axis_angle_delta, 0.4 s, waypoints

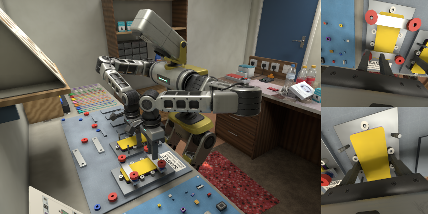R 332 82 899, 0 0 -100, -3 -100 0, 85. L 360 301 965, 1 0 -100, -11 -99 0, 27. Base. Camera 648 832 1425, -48 -77 -42, -84 54 -3

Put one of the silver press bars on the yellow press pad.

right position: 1.5 -1.1 3.5; rotation: 0.00 0.01 -1.00 8.7
base: 0.0 0.0 0.0
